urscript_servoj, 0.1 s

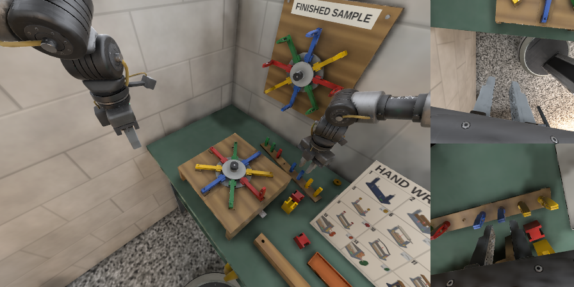R joints 100 41 -125 95 -61 6 27, 531 -358 99, -1 0 -100, -90 -43 0, 24. L joints 130 31 -113 120 -71 28 118, 451 212 337, 0 0 -100, -86 -51 0, 24. Torso joints 823. Base. Head 0 47. Camera 131 -1 668, 68 0 -73, 0 -100 0
servoj([1.7477, 0.7183, -2.1801, 1.6570, -1.0719, 0.0969, 0.4771]) # right
rq_move(198) # right
servoj([2.2604, 0.5332, -1.9800, 2.0945, -1.2433, 0.4881, 2.0607]) # left
rq_move(200) # left
set_torso([0.823])
set_base([0.000, 0.000, 0.0000])
set_head([-0.0010, 0.8215])

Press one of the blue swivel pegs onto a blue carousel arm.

servoj([1.7447, 0.7190, -2.1904, 1.6433, -1.0583, 0.0974, 0.4294]) # right
servoj([2.2651, 0.5330, -1.9789, 2.0923, -1.2460, 0.4945, 2.0584]) # left
set_torso([0.820])
set_base([0.000, 0.000, -0.0002])
